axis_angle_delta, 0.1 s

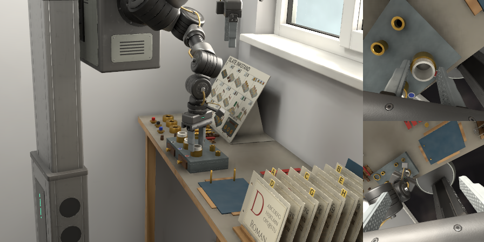R 381 -136 457, 0 0 -100, -45 -89 0, 110. L 361 5 76, 0 0 -100, -93 -37 0, 44. Base. Camera -502 -1456 701, 46 84 -30, 88 -47 3

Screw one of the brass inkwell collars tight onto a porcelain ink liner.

right position: 0.0 0.0 0.0
left position: 0.0 0.1 0.8
base: 0.0 0.0 0.0
